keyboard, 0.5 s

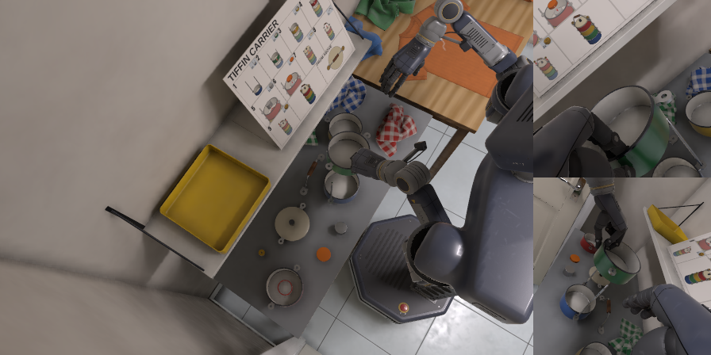R 282 1111 699, -10 99 -9, -75 -14 -65, 96, tips 15 -12 123, 21 106 124, 4 106 125, -13 107 122, -28 104 102. L 146 1175 454, -10 99 13, 75 16 -64, 0, tips 15 -39 124, 24 -50 126, 6 -53 124, -10 -43 56, -22 -41 51. Base. Camera 1484, -12 93 34, 99 13 0

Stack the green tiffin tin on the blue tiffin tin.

L> d1 f1 i1 q2 thumb 0 -1 0 index 0 -1 0
